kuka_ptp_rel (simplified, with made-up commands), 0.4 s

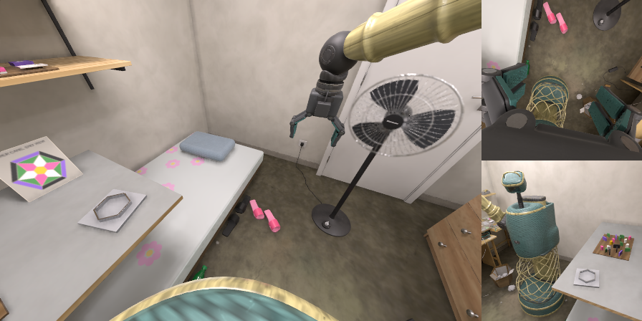R joints 151 15 44 105 -33 -66 51, 637 10 294, 0 0 -100, 0 -100 0, 112. Torso joints 491. Base. Head 24 39. Camera 129 35 570, 71 32 -63, 41 -91 0

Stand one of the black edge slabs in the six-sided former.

PTP_REL {A1 -0.05, A2 -0.07, A3 0.01, A4 -0.07, A5 0.01, A6 -0.02, A7 0.01}
SET_base({forward -87.3, left 2.2, turn_left -2.87})
